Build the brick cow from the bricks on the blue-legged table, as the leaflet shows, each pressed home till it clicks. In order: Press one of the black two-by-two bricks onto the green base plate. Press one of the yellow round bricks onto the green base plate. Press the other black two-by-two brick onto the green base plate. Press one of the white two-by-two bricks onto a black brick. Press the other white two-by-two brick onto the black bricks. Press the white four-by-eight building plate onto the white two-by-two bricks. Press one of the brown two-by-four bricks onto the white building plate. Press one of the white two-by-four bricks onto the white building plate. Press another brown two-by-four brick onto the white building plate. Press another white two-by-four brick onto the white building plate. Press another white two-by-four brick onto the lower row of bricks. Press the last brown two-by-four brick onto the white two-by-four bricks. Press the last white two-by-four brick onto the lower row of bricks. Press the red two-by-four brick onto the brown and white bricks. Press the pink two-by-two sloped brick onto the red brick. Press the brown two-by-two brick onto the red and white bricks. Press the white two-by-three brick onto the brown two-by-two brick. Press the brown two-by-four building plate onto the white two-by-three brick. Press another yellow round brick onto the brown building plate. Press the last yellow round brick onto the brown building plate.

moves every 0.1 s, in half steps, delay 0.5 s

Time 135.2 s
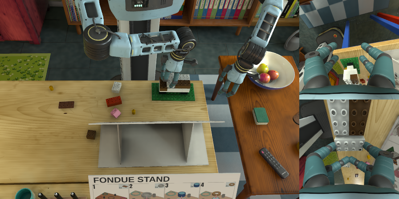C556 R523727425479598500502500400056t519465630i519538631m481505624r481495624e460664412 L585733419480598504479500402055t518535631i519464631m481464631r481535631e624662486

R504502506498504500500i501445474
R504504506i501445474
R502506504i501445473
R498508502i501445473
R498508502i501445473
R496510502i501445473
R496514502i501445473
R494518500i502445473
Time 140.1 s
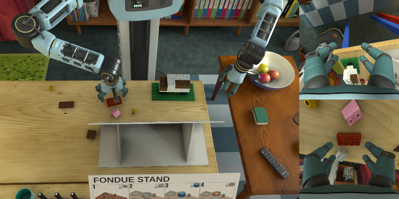C556 R466740413494598520405500469073t519455631i519544631m481544631r481456631e400667426 L585733419480598504479500402055t518535631i519464631m481464631r481535631e624662486

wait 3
R500500502
hold
hold
R500512502
R500526502500502500500
R500532502
R500528502
R500518500
R500510502t500506500i500495500m500494500r500506500
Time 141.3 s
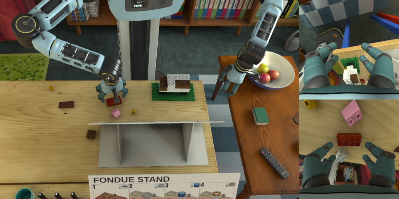C556 R466741413493598520405500469073t519455631i519544631m481544631r481456631e400667425 L585733419480598504479500402055t518535631i519464631m481464631r481535631e624662486

Rt500512500i500489500m500489500r500511500
R498502502t500507500i500493500m500494500r500506500
Ri500494500m500493500r500506500
Rt500505499i500489499m500491499r500509499
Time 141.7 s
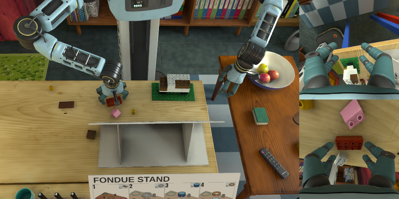C556 R467745413494598520405500470073t519455631i519544631m481544631r481456631e401669425 L585733419480598504479500402055t518535631i519464631m481464631r481535631e624662486

Rt500506499
R500498502t500509499i500487499m500491499r500509499
R500490502t500509499m500494499r500507499
R502478502500496500500
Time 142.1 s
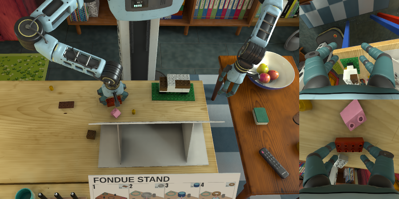C556 R467747413494598520405500470060t519463631i519539631m481537631r481464631e401669425 L585733419480598504479500402055t518535631i519464631m481464631r481535631e624662486

R516450507500482500500
R539426512500464500500
R571412519500444500500
R597416526500430500500
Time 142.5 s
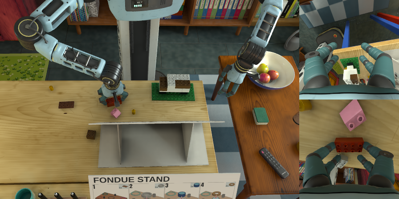C556 R467747413494598520405500470059t519463631i519538631m481528630r481472630e401669425 L585733419480598504479500402055t518535631i519464631m481464631r481535631e624662486

R615426531500422500500e615478437
R626438535500418500500e636478442
R630448537500418500500e646476452
R632458538500418500500
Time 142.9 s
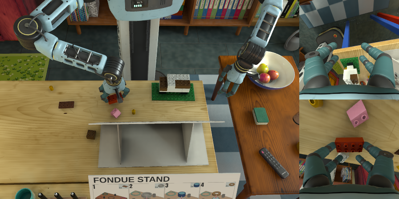C556 R469740413492598519408500461059t519463631i519538631m481525630r481476630e402667424 L585733419480598504479500402055t518535631i519464631m481464631r481535631e624662486

R626474537500420500500
R614492533500422498500
R585514526502432498500
R555528518500446498500
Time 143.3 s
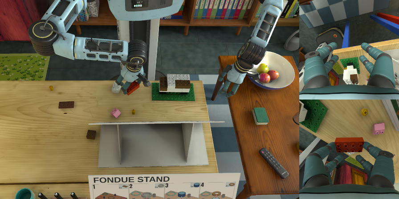C556 R487727418484598514433500426059t519463631i519538631m481525630r481476630e420664414 L585733419480598504479500402055t518535631i519464631m481464631r481535631e624661486

R526528509500468498500
R508522504
hold
hold
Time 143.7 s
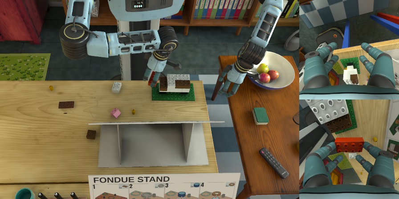C556 R509721423479598505476499403059t519463631i519538631m481525630r481476630e445662409 L585733419480598504479500402055t518535631i519464631m481464631r481535631e624662486

R498500502500500498500
hold
hold
hold
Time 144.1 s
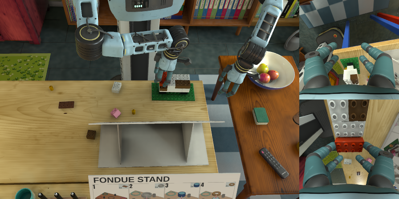C556 R517726425478598500500500400059t519463631i519538631m481525630r481476630e454663410 L585733419480598504479500402055t518535631i519464631m481464631r481535631e624662486

hold
hold
hold
R496500500
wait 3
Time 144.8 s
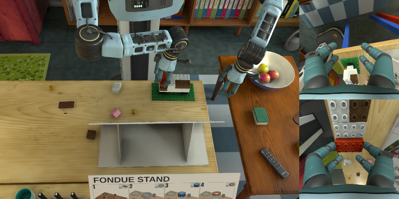C556 R517726426479598500500500400059t519463631i519538631m481525630r481476630e454664410 L585733419480598504479500402055t518535631i519464631m481464631r481535631e624662486

Rt500511499i500481497m500495499r500504499
R498500502t500522496i500466491m500480493r500520493
R498502502t500533490i500451480m500465483r500534483
Rt500535488i500448476m500467482r500532482
Rt500538486i500445473m500477486r500522486
Rm500481489r500518489
Rt500537487m500482489
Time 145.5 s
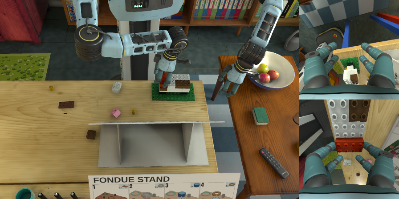C556 R516726425479598500500500400058t519464631i519538631m481524630r481477630e453664410 L585733419480598504479500402055t518535631i519464631m481464631r481535631e624662486

hold
hold
R502500502500498502500
R504500502498498502500
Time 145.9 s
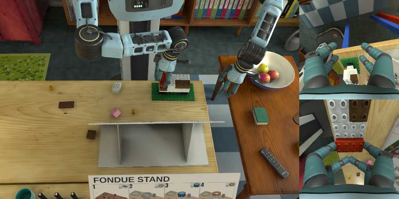C556 R516727425479598500500500400056t519466630i519538631m481505624r481494624e453664410 L585733419480598504479500402055t518535631i519464631m481464631r481535631e624662486

R504502502
R502504502
R498506502
R498508502
R496512502
R496514502
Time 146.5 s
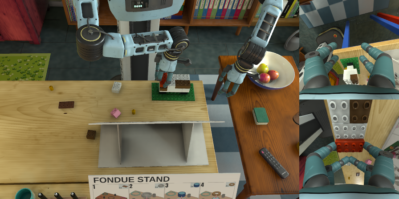C556 R517727426478598499501500400056t519466630i519538631m481505624r481495624e454664410 L585733419480598504479500402055t518535631i519464631m481464631r481535631e624662486

R494516502
R492520500
R492524500
R492524500
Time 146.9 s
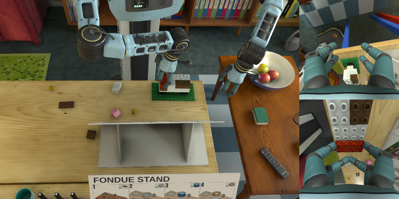C556 R517728426478598499501499400056t519466630i519538631m481505624r481495624e455664410 L585733419480598504479500402055t518535631i519464631m481464631r481535631e624662486

R492520500
R492520500
hold
hold
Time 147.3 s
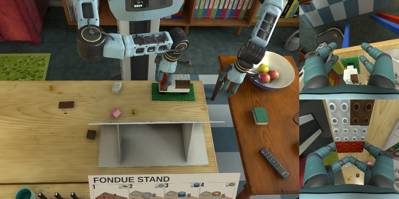C556 R517729426479598499501499400056t519466630i519538631m481505624r481495624e455665410 L585733419480598504479500402055t518535631i519464631m481464631r481535631e624662486

R496508500
R498500500t500528492i500455485m500486492r500515492
R498500500t500510498i500483498m500495497r500505497
R498500500t500499500i500501500m500501500r500499500
Rt500497500i500503500m500503500r500497500
Rt500496500i500505500m500504500r500496500
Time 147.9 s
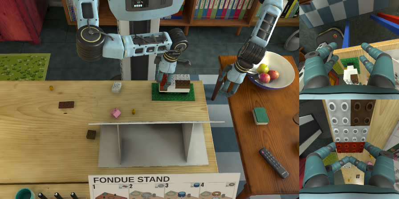C556 R517730426480598498501498400056t519466630i519539631m481505624r481495624e454666410 L585733419480598504479500402055t518535631i519464631m481464631r481535631e624662486

Rt500487501i500514500m500529506r500472506
Rt500486501i500512500m500532507r500469507
Rt500493501i500505500m500529505r500471505
Rt500502500i500497500m500517502r500483502
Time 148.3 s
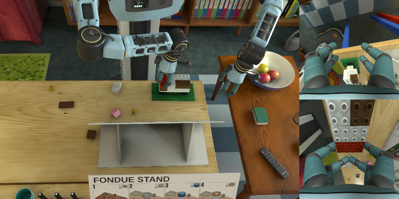C556 R517730426479598499501499400059t519465630i519539631m481506624r481493624e455666410 L585733419480598504479500402055t518535631i519464631m481464631r481535631e624662486

Rt500505500i500493500m500509500r500491500
R498498502i500494500m500505500r500495500
R498490502
R494478500502502500500m500502500
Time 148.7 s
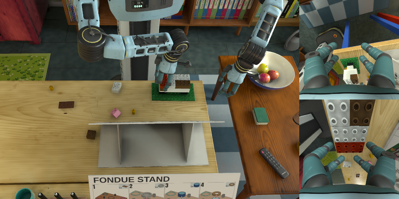C556 R517730426478598499501499400080t519453631i519550631m481525629r481475629e455666411 L585733419480598504479500402055t518535631i519464631m481464631r481535631e624662486

R471462487502508500500e470474493
R445454474502516500500r500499500e440468491
R412468454500526500500e404476492
R385494443500534500500
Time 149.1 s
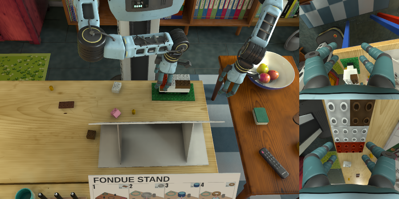C556 R517730426478598499501499400075t519455631i519546631m481542631r481458631e455666411 L585733419480598504479500402055t518535631i519464631m481464631r481535631e624662486

R371516435500540500500
R365532434500542500500
R367540434500544500500
R369546436500544502500t500506500i500494500m500494500r500506500
